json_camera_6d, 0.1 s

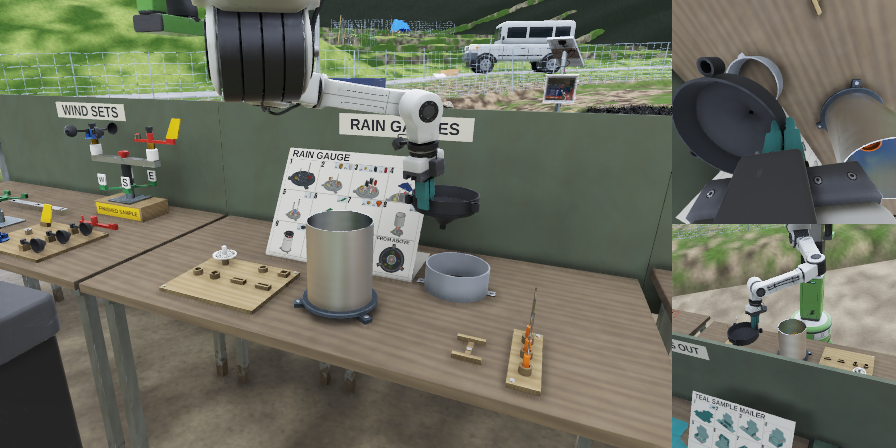R 214 -50 1059, 13 89 44, -72 39 -57, 7. Base. Camera 548, 0 -95 -33
{"arm": {"position": [0.214, -0.050, 1.059], "rotation": [0.679, 0.242, -0.693, -0.722, 0.389, -0.572], "gripper": 0.007}, "base": [0.000, 0.000, 0.000]}

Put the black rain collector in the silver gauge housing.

{"arm": {"position": [0.157, -0.069, 1.036], "rotation": [0.680, 0.240, -0.693, -0.721, 0.390, -0.572], "gripper": 0.000}, "base": [0.000, 0.000, 0.000]}
